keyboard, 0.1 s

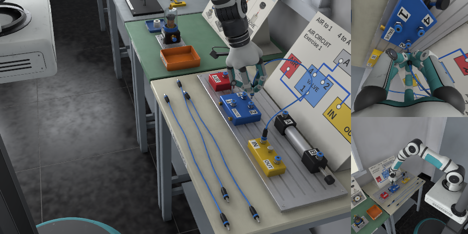R 233 657 932, 33 93 -14, 94 -33 7, 7, tips 0 -11 143, 10 -3 143, 7 8 143, -9 8 144, -10 -4 143. Base. Camera 771, 0 64 77, 100 0 0

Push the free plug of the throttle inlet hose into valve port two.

> z21
